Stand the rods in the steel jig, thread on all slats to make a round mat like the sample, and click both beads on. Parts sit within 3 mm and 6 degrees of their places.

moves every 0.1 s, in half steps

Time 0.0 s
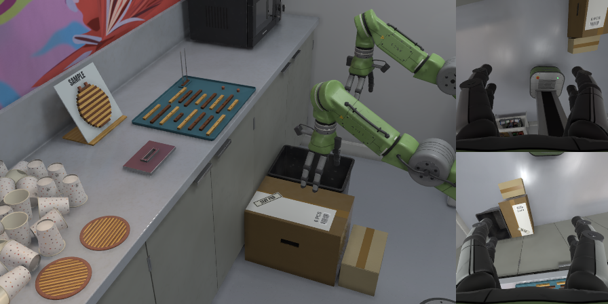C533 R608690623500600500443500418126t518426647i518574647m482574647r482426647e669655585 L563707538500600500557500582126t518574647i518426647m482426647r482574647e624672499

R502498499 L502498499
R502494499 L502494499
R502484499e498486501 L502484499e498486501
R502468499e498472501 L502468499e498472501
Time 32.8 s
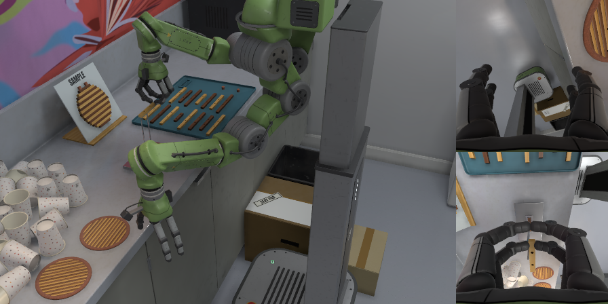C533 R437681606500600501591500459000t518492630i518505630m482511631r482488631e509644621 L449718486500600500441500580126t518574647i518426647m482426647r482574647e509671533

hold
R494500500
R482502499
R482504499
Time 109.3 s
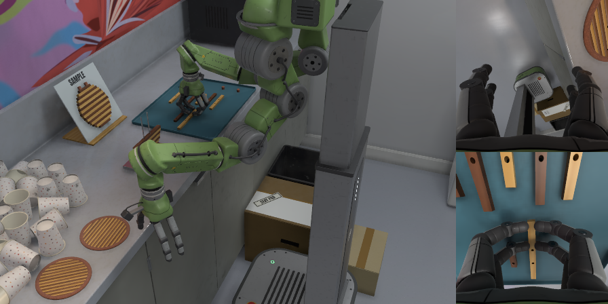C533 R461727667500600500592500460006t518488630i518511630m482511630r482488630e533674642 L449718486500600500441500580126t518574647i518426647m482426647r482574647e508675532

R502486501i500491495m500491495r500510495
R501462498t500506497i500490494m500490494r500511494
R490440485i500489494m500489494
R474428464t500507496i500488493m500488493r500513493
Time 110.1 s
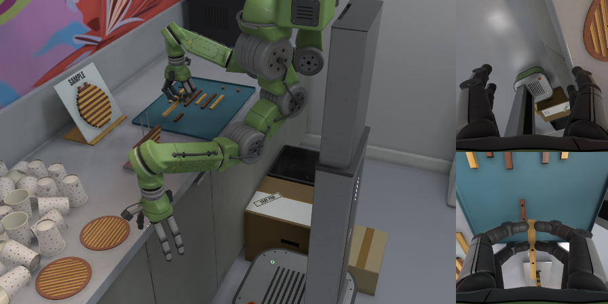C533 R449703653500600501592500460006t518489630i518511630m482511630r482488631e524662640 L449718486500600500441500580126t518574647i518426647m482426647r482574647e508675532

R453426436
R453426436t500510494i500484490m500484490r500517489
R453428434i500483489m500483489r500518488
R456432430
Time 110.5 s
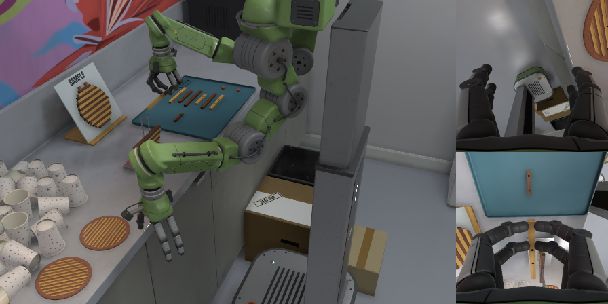C533 R439689639501600501592500460006t518489630i518511630m482511630r482488631e513651635 L449718486500600500441500580126t518574647i518426647m482426647r482574647e508675532

R467442421
R480454410
R497472402
R511486397
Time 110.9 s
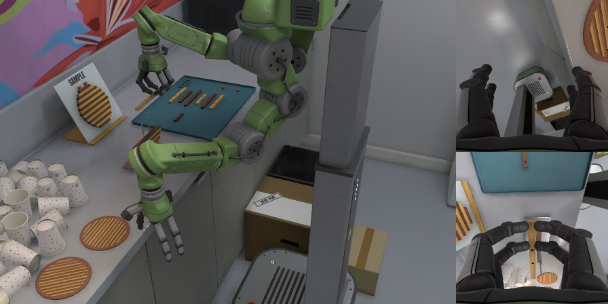C533 R435681620501600501591500460006t518489630i518511630m482511630r482488631e508644628 L449718486500600500441500580126t518574647i518426647m482426647r482574647e508675532

R516496407
R517500428
R512500456
R507500481
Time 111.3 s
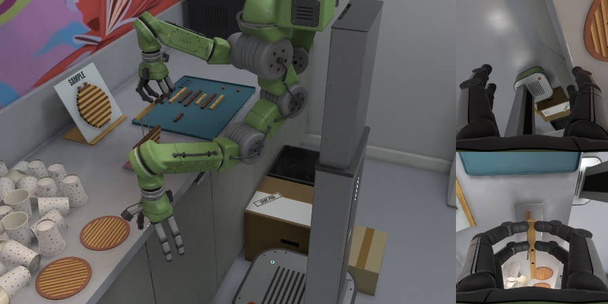C533 R438681606500600501591500460006t518489630i518511630m482511630r482488631e508644621 L449718486500600500441500580126t518574647i518426647m482426647r482574647e508675532

hold
hold
hold
hold
R497498497
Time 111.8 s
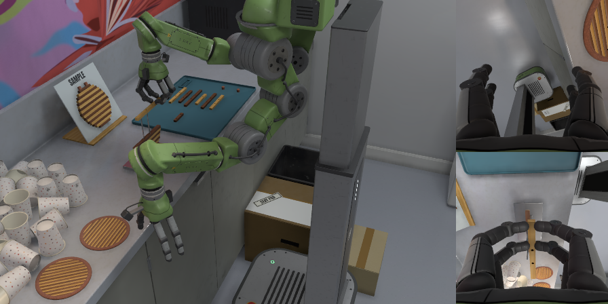C533 R438681606500600500592500460006t518489630i518511630m482511630r482488631e508645621 L449718486500600500441500580126t518574647i518426647m482426647r482574647e508675532

R489498493500502500500
R484502492
R483504493
R488506497
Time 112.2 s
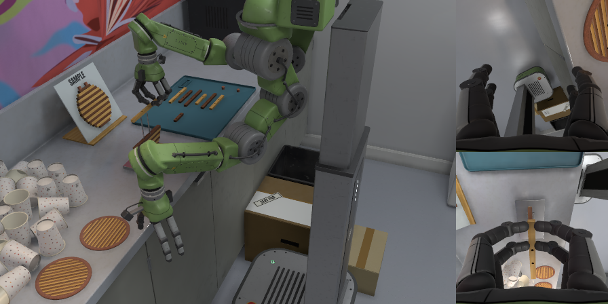C533 R434681604501600500591500459006t518489630i518511630m482511630r482488631e505644620 L449718486500600500441500580126t518574647i518426647m482426647r482574647e508675532

R496508499
R502510501
R504510501
R504512501r500519487
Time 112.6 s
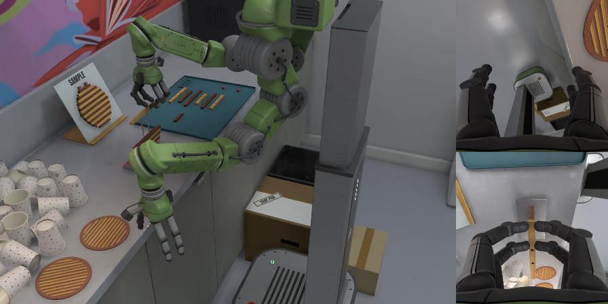C533 R433683604501600500591500459006t518489630i518511630m482511630r482488631e504646620 L449718486500600500441500580126t518574647i518426647m482426647r482574647e508675532

R502510501
R502506501
hold
hold
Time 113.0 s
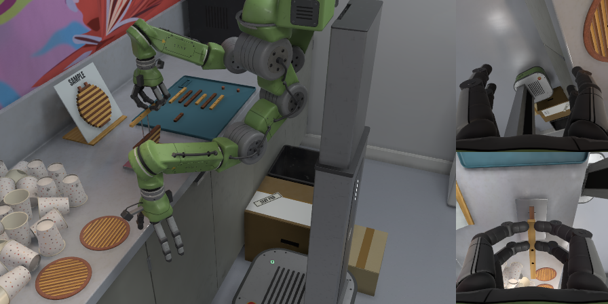C533 R433685604501600500591500459006t518489630i518511630m482511630r482488631e504648620 L449718486500600500441500580126t518574647i518426647m482426647r482574647e508675532

hold
R503524503e506512502
R503552503e510524503
R504576501e510538503 Le498500499
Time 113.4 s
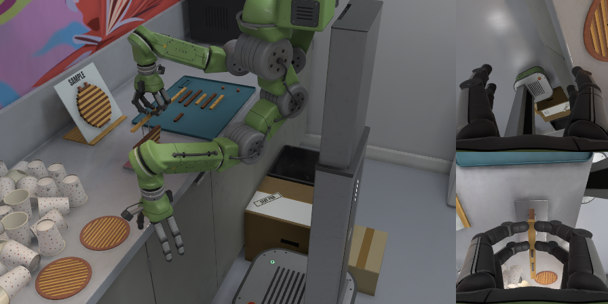C533 R433692604501600500591500459006t518489630i518511630m482511630r482488631e505650620 L449718486500600500441500580126t518574647i518426647m482426647r482574647e508675532

R502578501
R502562501
R504540501t500508495i500487492m500486492r500515490
R504518501t500503499i500495498m500495498r500505498
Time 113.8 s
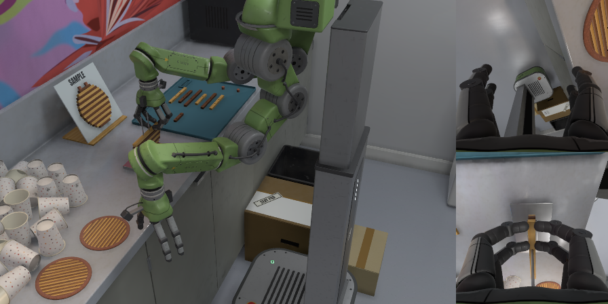C533 R433704604501600500591499459006t518489630i518511631m482511630r482488631e506657620 L449718486500600500441500580126t518574647i518426647m482426647r482574647e508675532

Rt500499500i500501500m500501500r500499500
Rt500498500
Rt500497500i500503500m500503500r500498500
Rt500496500i500505500m500504500r500496500
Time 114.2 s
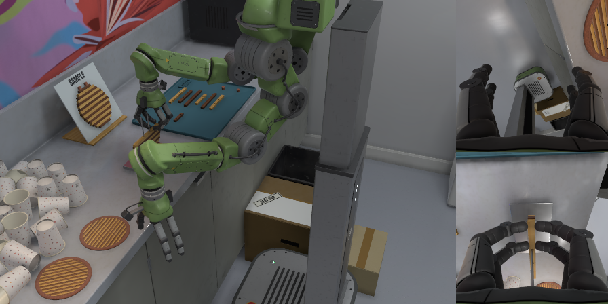C533 R433704604500600500591500459010t518486631i518512631m482513630r482487631e507658620 L449718486500600500441500580126t518574647i518426647m482426647r482574647e508675532

Rt500496500i500505500m500505500r500495500
hold
Rr500498500
hold
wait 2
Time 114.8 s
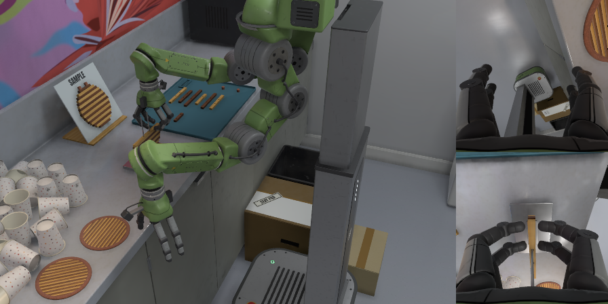C533 R433704604500600500591500459018t518483630i518517631m482517630r482483631e507658620 L449718486500600500441500580126t518574647i518426647m482426647r482574647e508675532

R512490524
R522482549
R530486574
R534496592
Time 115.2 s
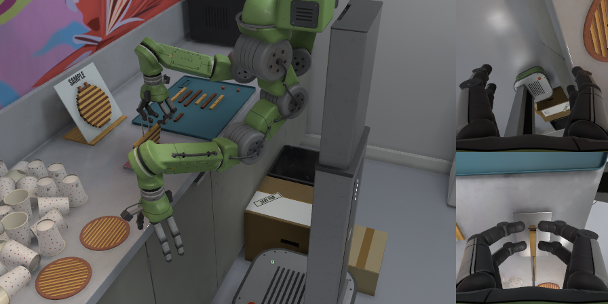C533 R436702613500600500591500459018t518483630i518517631m482517630r482483631e510658624 L449718486500600500441500580126t518574647i518426647m482426647r482574647e508675532

R533508602
R532514606
R530518605
R531518603
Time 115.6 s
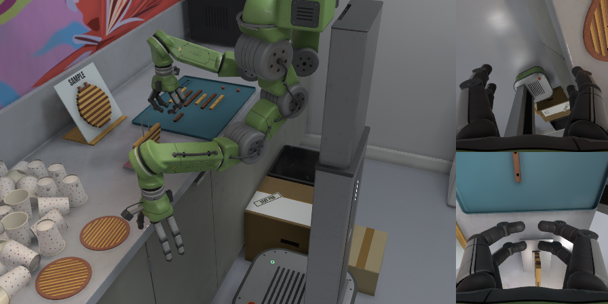C533 R443704634500600500591500459018t518483630i518517631m482517630r482483631e517661633 L449718486500600500441500580126t518574647i518426647m482426647r482574647e508675532

R531520603
R530518605
R532518606
R532518606502498501500
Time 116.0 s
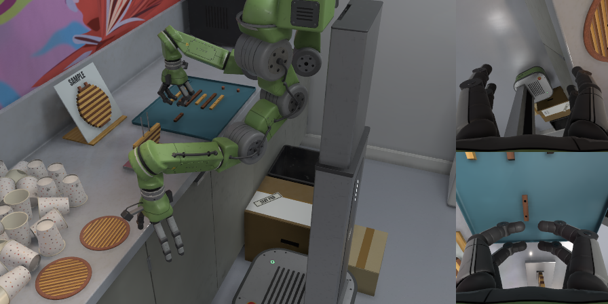C533 R449708655500600500591500459018t518483630i518517631m482517630r482483631e522663640 L449718486500600500441500580126t518574647i518426647m482426647r482574647e508675532

R532518606
R532520606
R530520605
R530518605
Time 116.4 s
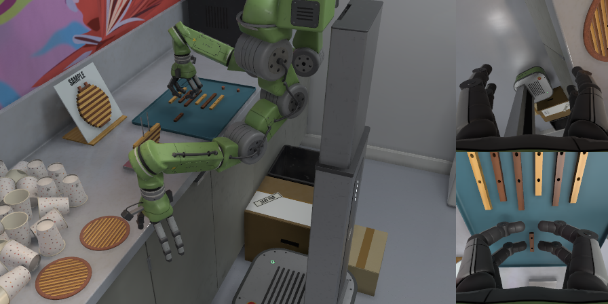C533 R455713677500600500592500460018t518483630i518517631m482517630r482483631e524665648 L449718486500600500441500580126t518574647i518426647m482426647r482574647e508675532

R530518605
R531518603
R529522601e497492543
R529528595
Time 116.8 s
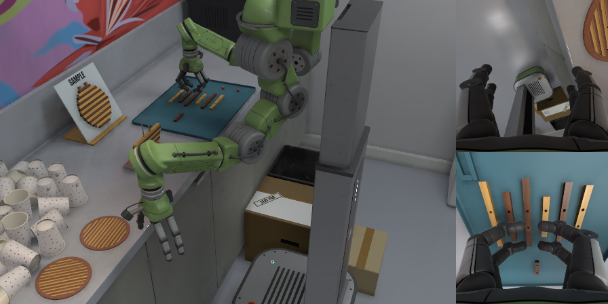C533 R461717698500600500592500460018t518483630i518517631m482517630r482483631e524664656 L449718486500600500441500580126t518574647i518426647m482426647r482574647e508675532

R522532574
R516532550
R508520523
hold
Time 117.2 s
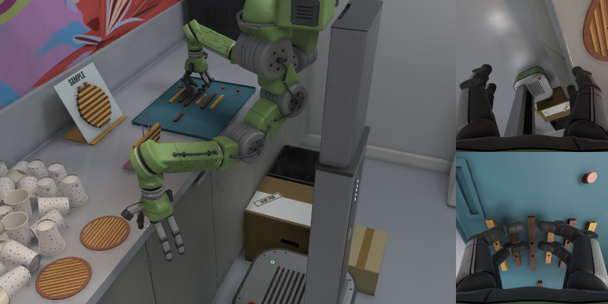C533 R464723710500600500592500460018t518483630i518517631m482517630r482483631e524665662 L449718486500600500441500580126t518574647i518426647m482426647r482574647e508675532

hold
hold
R502498501
hold
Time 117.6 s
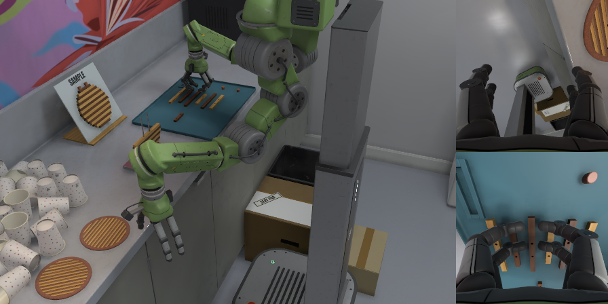C533 R464723710500600501592500460018t518483630i518517631m482517630r482483631e524665662 L449718486500600500441500580126t518574647i518426647m482426647r482574647e508675532

R502508501
R502520501
R502524499t500506500i500495500m500495500r500505500
hold
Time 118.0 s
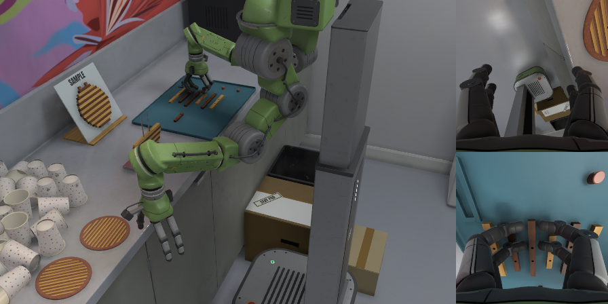C533 R464726710500600500592500460016t518484631i518516631m482516630r482484631e524666662 L449718486500600500441500580126t518574647i518426647m482426647r482574647e508675532

Ri500495500m500495500r500505500
Rt500503500i500495500m500495500r500505500
Rt500503500i500495500m500495500r500505500
Rt500498500i500500499m500498500r500501500
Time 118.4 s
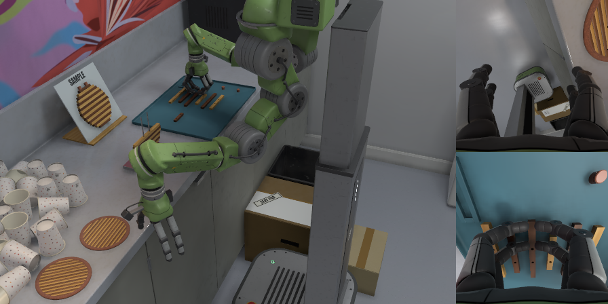C533 R464727710500600501592500460006t518489631i518511631m482511631r482489631e524666661 L449718486500600500441500580126t518574647i518426647m482426647r482574647e508675532

Rt500502497i500494496m500494496r500506496
Rt500503497
Ri500494497m500494496r500507496
Ri500493497m500493496r500508496
Ri500492495m500492495r500509495
Rt500505497i500491495m500491495r500510495
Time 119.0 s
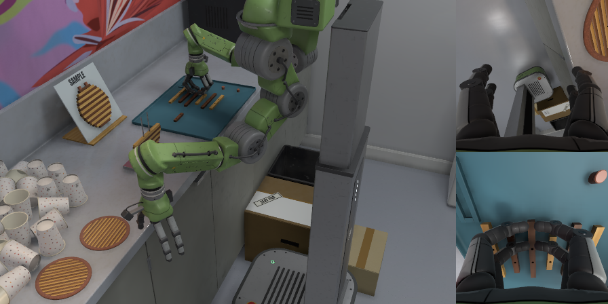C533 R464727710500600501592500460006t518488630i518511630m482511631r482488631e524666661 L449718486500600500441500580126t518574647i518426647m482426647r482574647e508675532

R501486498i500490495m500490494r500511494
R498460493
R489438472t500506496i500489494m500489493r500512493
R475436439t500507496i500488493m500488493r500513492
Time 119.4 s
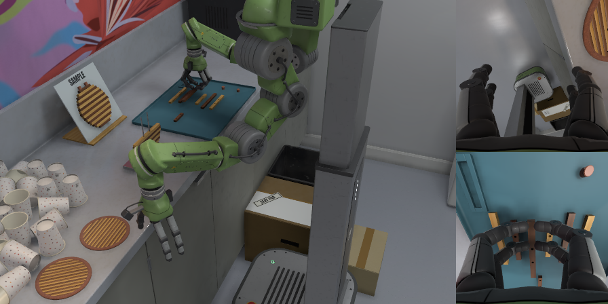C533 R462718706500600501592501460006t518488630i518511630m482511631r482488631e524664660 L449718486500600500441500580126t518574647i518426647m482426647r482574647e508675532

R465442414
R461444405t500508495i500486492m500487492r500515491
R460448402i500486491m500486491
R460448402t500509494i500485491m500485491r500516490
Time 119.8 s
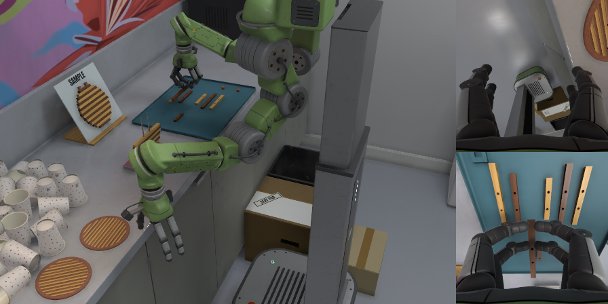C533 R454707687500600501592501460006t518488630i518511630m482511631r482488631e522661653 L449718486500600500441500580126t518574647i518426647m482426647r482574647e508675532

R460450402i500484490m500484490r500517489
R460448402498500499500
R460450402t500511493i500483489m500483489r500518488
R459448404
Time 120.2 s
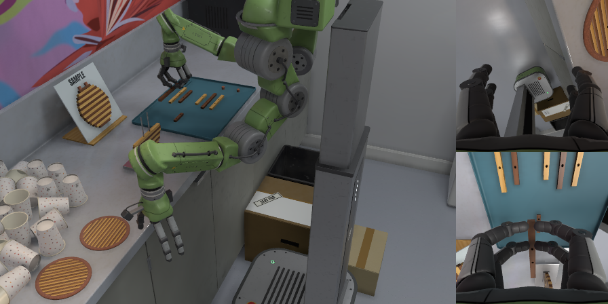C533 R445697667500600501591500460006t518488630i518511630m482511631r482488631e517655646 L449718486500600500441500580126t518574647i518426647m482426647r482574647e508675532

R462448403
R462448403e468456467 Le500502500
R462450403e468450465 Le498504499
R462450403
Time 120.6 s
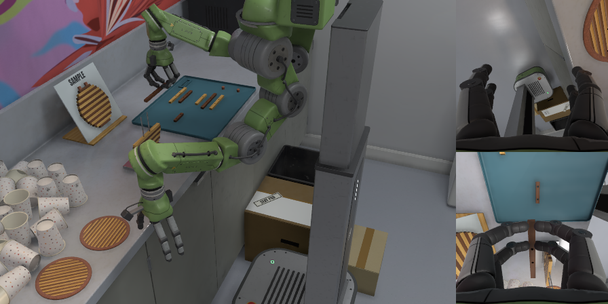C533 R436687646501600501591500460006t518488630i518511630m482511631r482488631e510647639 L449718486500600500441500580126t518574647i518426647m482426647r482574647e508675532

R467458398
R476466394
R486476389
R497486387
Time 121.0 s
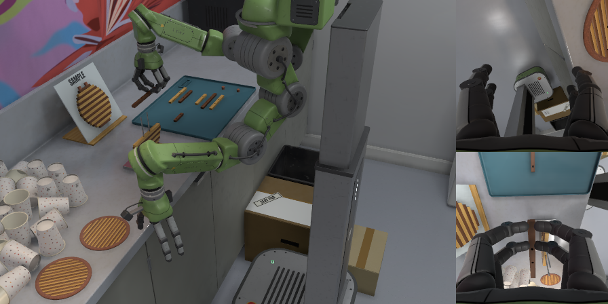C533 R431681624501600501591500460006t518488630i518511630m482511631r482488631e505641630 L449718486500600500441500580126t518574647i518426647m482426647r482574647e508675532

R504496398
R507498419
R506500448
R504500478
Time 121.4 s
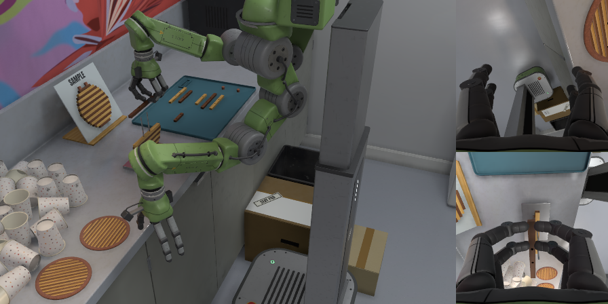C533 R431681609500600501591500460006t518488630i518511630m482511631r482488631e504641622 L449718486500600500441500580126t518574647i518426647m482426647r482574647e508675532

Ri500482488r500519488
hold
hold
hold
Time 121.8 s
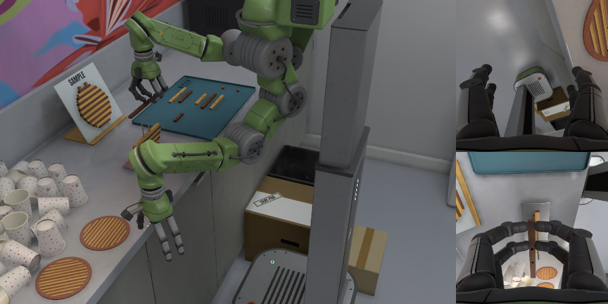C533 R431681609500600500591500460006t518488630i518511630m482511631r482488631e504642622 L449718486500600500441500580126t518574647i518426647m482426647r482574647e508675532

R506498491
R509498482
R510500478
R510502480
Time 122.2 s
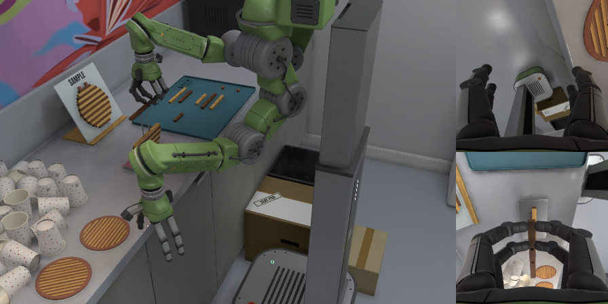C533 R432681605500600501591500460006t518488630i518511630m482511631r482488631e504642621 L449718486500600500441500580126t518574647i518426647m482426647r482574647e508675532

R508506486
R506508493
R504512499
R504512501
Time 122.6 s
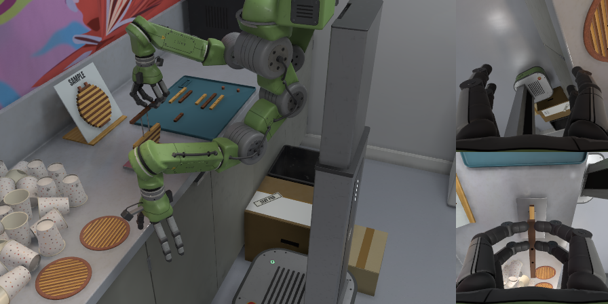C533 R433683603500600501591500460006t518488630i518511630m482511631r482488631e504644620 L449718486500600500441500580126t518574647i518426647m482426647r482574647e508675532

R504512501
R502510501
R502506501
hold
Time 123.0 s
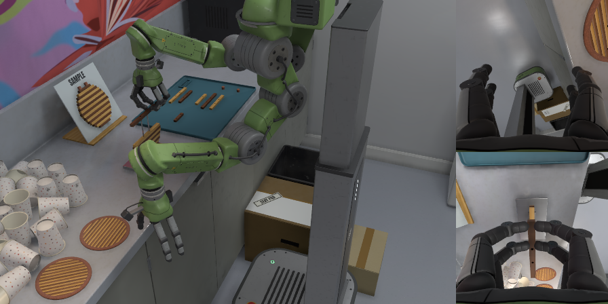C533 R433685603500600501592500460006t518488630i518511630m482511631r482488631e505645620 L449718486500600500441500580126t518574647i518426647m482426647r482574647e508675532

hold
R503522503
R503546503
R504566501e504540501
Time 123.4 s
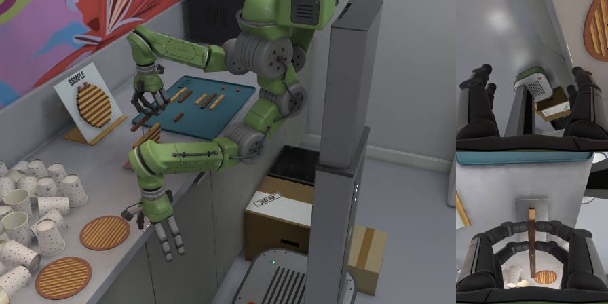C533 R433691604500600500591500460006t518488630i518511630m482511631r482488631e505649620 L449718486500600500441500580126t518574647i518426647m482426647r482574647e508675532

R504568501e506540502
R504556501e506532502
R504534501t500509494i500486491m500487492r500515491
R504514501t500503498i500495497m500495497r500505497
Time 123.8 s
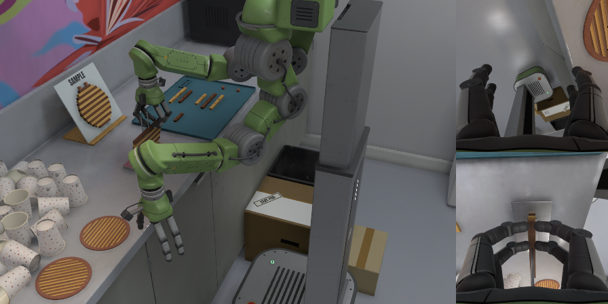C533 R433702604501600501592500460006t518488630i518511630m482511631r482488631e506655620 L449718486500600500441500580126t518574647i518426647m482426647r482574647e508676532

R504504501t500499500i500501500m500501500r500499500
Rt500498500
Rt500497500i500502500m500503500r500498500
Rt500497500i500503500m500503500r500497500
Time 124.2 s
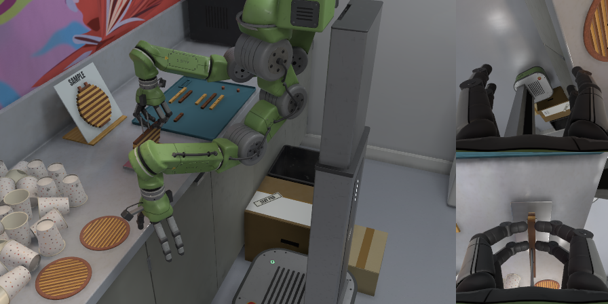C533 R433702604500600500591500460010t518486630i518512630m482512631r482487631e506656620 L449718486500600500441500580126t518574647i518426647m482426647r482574647e508676532

Rt500496500i500505500m500505500r500495500
hold
hold
hold
hold
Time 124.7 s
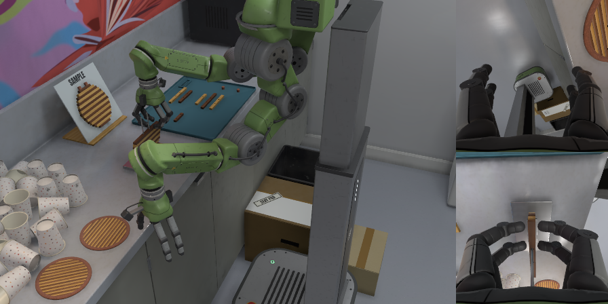C533 R433702604500600500591500460017t518483630i518516630m482517631r482483631e506656620 L449718486500600500441500580126t518574647i518426647m482426647r482574647e508676532

hold
R512490524
R522482551
R526486579
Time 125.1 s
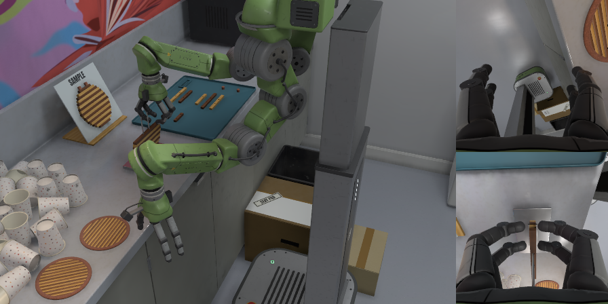C533 R435700610500600500591500460017t518483630i518517630m482517631r482483631e509656622 L449718486500600500441500580126t518574647i518426647m482426647r482574647e508676532

R524498597
R519510608
R514518611
R512522611
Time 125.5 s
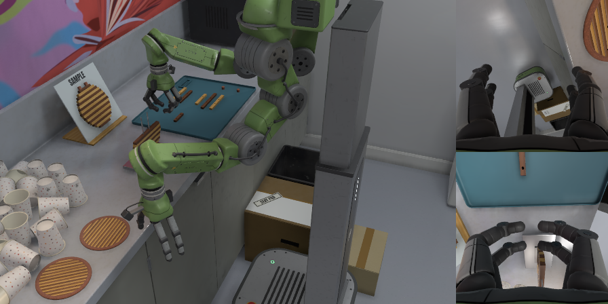C533 R439702632500600500592500460017t518483630i518517630m482517631r482483631e513658631 L449718486500600500441500580126t518574647i518426647m482426647r482574647e508676532

R512520611
R513520613
R513520613
R516520612
